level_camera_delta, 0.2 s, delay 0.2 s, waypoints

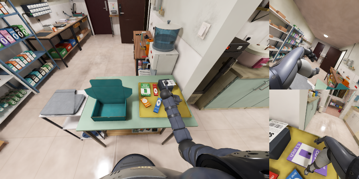R 314 632 445, 4 93 36, 100 -2 -5, 96, tips 15 -12 123, 23 106 124, 6 106 125, -10 40 66, -21 39 60. L -542 275 94, 46 13 88, 76 44 -47, 27, tips 15 -25 124, 24 -67 125, 7 -68 125, -10 -40 66, -21 -39 60. Base. Head -8 48. Camera 1488, 0 74 67, 100 0 0

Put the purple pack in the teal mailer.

R500520500t500500500i499500500m499500500r500500500l500500500 L510480570501517504499t500499500i500500500m500500500r499500500l500500499 B500500501 E500500
